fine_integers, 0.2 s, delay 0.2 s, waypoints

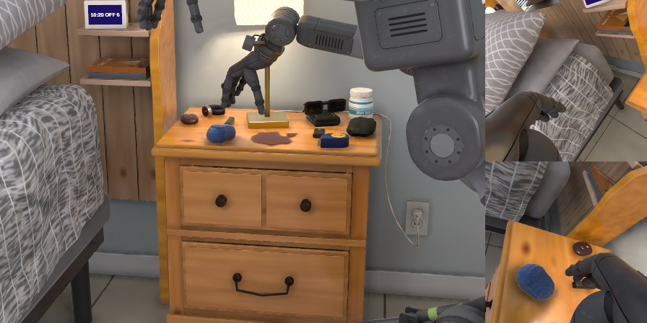R 601 -317 84, -1 0 -100, 99 -11 -1, 95, tips 15 -8 124, 21 102 126, 4 102 125, -13 102 122, -27 100 105. L 599 -58 307, 0 0 -100, -100 0 0, 96, tips 15 12 123, 21 -106 124, 4 -106 125, -13 -107 122, -28 -104 102. Camera -396 1256 549, 51 -80 -31, -84 -53 0
60061,-31667,8356,-23390,-20903,47,9465,1521,-783,12431,2106,10181,12554,380,10183,12544,-1255,10177,12187,-2742,9972,10476,59896,-5755,30691,-22216,22206,44,9600,1504,1198,12309,2112,-10565,12424,398,-10619,12530,-1256,-10691,12154,-2816,-10436,10223

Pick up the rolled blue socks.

64786,-27857,8944,-25416,-18534,3,9463,1523,-797,12472,2101,10181,12567,384,10202,12543,-1251,10181,12183,-2768,10164,10433,59878,-5750,30710,-22217,22209,18,9600,1504,1197,12309,2112,-10565,12424,398,-10619,12530,-1256,-10691,12154,-2816,-10436,10223
